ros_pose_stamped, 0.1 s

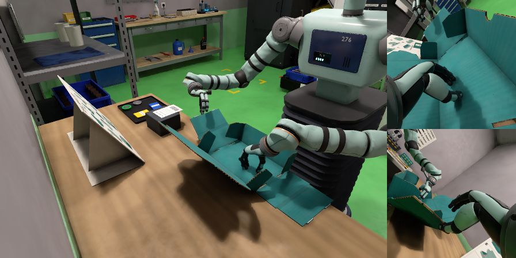R 500 -259 915, 36 61 -71, 23 68 70, 41, tips 13 13 105, 18 67 105, 4 67 105. L 513 22 815, 0 0 -100, -23 97 0, 26, tips 13 -20 104, 18 -61 105, 3 -57 105. Base. Camera 1024 427 1355, -48 -71 -52, -81 58 -4
right_pose: {position: {x: 0.5004, y: -0.2592, z: 0.9152}, orientation: {x: 0.178, y: 0.907, z: 0.360, w: 0.126}}
right_gripper: {position: 0.0409}
right_thumb: {thumb_x: 0.0129, thumb_y: 0.0133, thumb_z: 0.1046}
right_index: {index_x: 0.0176, index_y: 0.0670, index_z: 0.1053}
right_middle: {middle_x: 0.0036, middle_y: 0.0666, middle_z: 0.1052}
left_pose: {position: {x: 0.5126, y: 0.0218, z: 0.8149}, orientation: {x: 0.117, y: -0.993, z: 0.001, w: 0.002}}
left_gripper: {position: 0.0259}
left_thumb: {thumb_x: 0.0129, thumb_y: -0.0203, thumb_z: 0.1044}
left_index: {index_x: 0.0179, index_y: -0.0605, index_z: 0.1053}
left_middle: {middle_x: 0.0031, middle_y: -0.0571, middle_z: 0.1052}
base: {forward: 0.0000, left: 0.0000, turn_left: 0.000}

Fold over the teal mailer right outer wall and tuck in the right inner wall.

right_pose: {position: {x: 0.4955, y: -0.3031, z: 0.8867}, orientation: {x: 0.163, y: 0.912, z: 0.369, w: 0.073}}
right_gripper: {position: 0.0419}
right_thumb: {thumb_x: 0.0129, thumb_y: 0.0122, thumb_z: 0.1046}
right_index: {index_x: 0.0176, index_y: 0.0668, index_z: 0.1053}
right_middle: {middle_x: 0.0036, middle_y: 0.0662, middle_z: 0.1052}
left_pose: {position: {x: 0.5140, y: 0.0278, z: 0.8348}, orientation: {x: 0.113, y: -0.994, z: 0.006, w: 0.004}}
left_gripper: {position: 0.0176}
left_thumb: {thumb_x: 0.0147, thumb_y: -0.0290, thumb_z: 0.1028}
left_index: {index_x: 0.0178, index_y: -0.0597, index_z: 0.1061}
left_middle: {middle_x: 0.0027, middle_y: -0.0573, middle_z: 0.1055}
